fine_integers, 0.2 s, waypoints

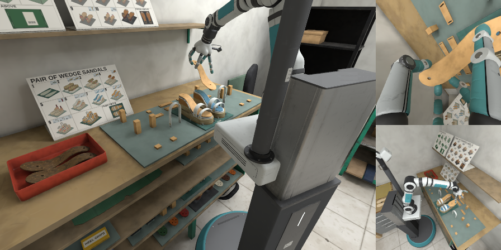R 681 52 266, 43 12 -89, -40 91 -7, 46, tips 0 -35 147, 100 -33 140, 18 25 146, -17 23 146, -89 -29 145. Base. Camera -402 577 543, 79 -35 -51, -39 -92 2
68076,5168,26610,-5689,26128,404,4642,0,-3453,14654,9953,-3254,14021,1843,2464,14603,-1700,2266,14596,-8941,-2939,14516,0,0,0

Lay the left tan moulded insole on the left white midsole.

66017,7597,24240,-5588,25774,530,3151,0,-2242,14150,10045,-3249,13976,1614,1502,14225,-1558,1395,14296,-8903,-2938,14533,1,3,1
